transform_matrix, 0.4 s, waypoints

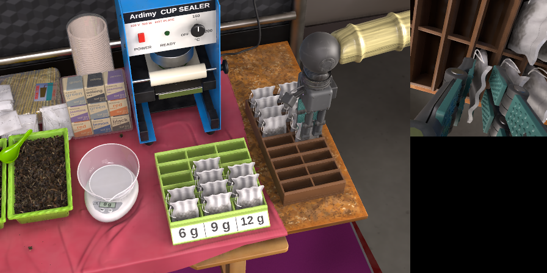R 575 -433 76, 1 0 -100, 68 -73 1, 20. Base. Camera 235 640 1274, 34 -58 -74, -87 -48 -2
matrix: 0.733 0.680 0.010 0.575 0.680 -0.733 -0.002 -0.433 0.006 0.009 -1.000 0.076; gripper: 0.020
base: 0.000 0.000 0.000

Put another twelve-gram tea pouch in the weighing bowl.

matrix: 0.733 0.680 0.012 0.575 0.680 -0.733 -0.002 -0.433 0.007 0.010 -1.000 0.076; gripper: 0.006
base: 0.000 0.000 -0.001
